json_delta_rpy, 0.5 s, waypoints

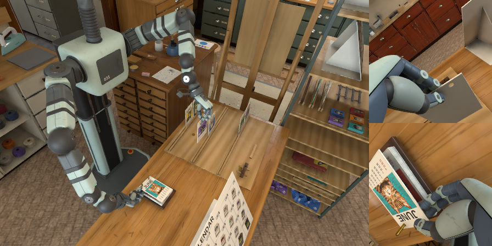R 481 -252 62, -7 98 -16, 13 -15 -98, 14, tips 13 27 104, 20 55 105, 4 53 106, -8 33 53. L 576 105 287, 13 -25 -96, -99 -8 -11, 0, tips 12 -33 104, 20 -42 105, 4 -43 105, -8 -36 48. Base. Camera 915 -620 1048, -37 61 -71, 83 55 4

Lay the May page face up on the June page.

{"right": {"position": {"x": 12.6, "y": 43.4, "z": 42.6}, "rotation": {"roll": 4.1, "pitch": 7.8, "yaw": -9.3}, "thumb": {"thumb_x": 0.0, "thumb_y": -0.9, "thumb_z": 1.0}, "index": {"index_x": 0.0, "index_y": -2.0, "index_z": 0.3}, "middle": {"middle_x": 1.0, "middle_y": -0.5, "middle_z": -0.1}, "ring": {"ring_x": 0.0, "ring_y": 0.7, "ring_z": 2.2}}, "left": {"position": {"x": 2.3, "y": 4.0, "z": 10.6}, "rotation": {"roll": -3.0, "pitch": -10.0, "yaw": -11.9}, "thumb": {"thumb_x": 1.9, "thumb_y": -14.4, "thumb_z": -5.9}, "index": {"index_x": -2.7, "index_y": 9.2, "index_z": -3.8}, "middle": {"middle_x": 0.1, "middle_y": 6.0, "middle_z": -3.8}, "ring": {"ring_x": 0.0, "ring_y": 0.8, "ring_z": 0.6}}, "base": {"forward": -0.1, "left": -0.1, "turn_left": 0.0}}
